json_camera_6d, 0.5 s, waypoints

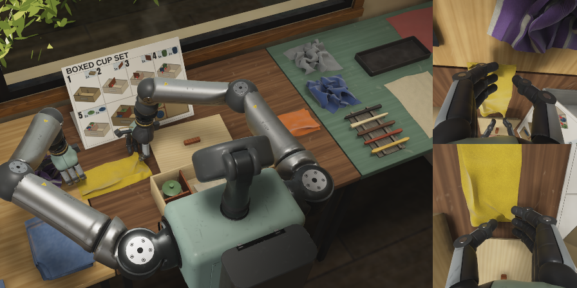R -266 29 1886, -21 68 71, -48 -70 53, 24, tips 0 -22 145, 23 20 147, 0 20 147, -23 20 147. L -470 96 1819, 10 55 83, -43 -72 54, 25, tips 0 22 145, 23 -20 147, 0 -20 147, -23 -20 146. Base. Camera 1554, 5 -62 -78
{"right": {"position": [-0.266, 0.029, 1.886], "rotation": [-0.852, 0.228, -0.471, -0.479, -0.701, 0.528], "gripper": 0.024, "thumb": [0.000, -0.022, 0.145], "index": [0.023, 0.020, 0.147], "middle": [0.000, 0.020, 0.147], "ring": [-0.023, 0.020, 0.147]}, "left": {"position": [-0.470, 0.096, 1.819], "rotation": [-0.896, 0.414, -0.163, -0.432, -0.725, 0.537], "gripper": 0.025, "thumb": [0.000, 0.022, 0.145], "index": [0.023, -0.020, 0.147], "middle": [0.000, -0.020, 0.147], "ring": [-0.023, -0.020, 0.146]}, "base": [0.000, 0.000, 0.000]}

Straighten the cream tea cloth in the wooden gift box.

{"right": {"position": [-0.255, -0.014, 1.836], "rotation": [-0.844, 0.241, -0.480, -0.495, -0.694, 0.523], "gripper": 0.025, "thumb": [0.000, -0.023, 0.145], "index": [0.023, 0.020, 0.147], "middle": [0.000, 0.020, 0.147], "ring": [-0.023, 0.020, 0.147]}, "left": {"position": [-0.468, 0.059, 1.772], "rotation": [-0.899, 0.393, -0.192, -0.431, -0.726, 0.536], "gripper": 0.024, "thumb": [0.000, 0.022, 0.145], "index": [0.023, -0.020, 0.146], "middle": [0.000, -0.020, 0.147], "ring": [-0.023, -0.020, 0.147]}, "base": [0.000, 0.000, 0.000]}
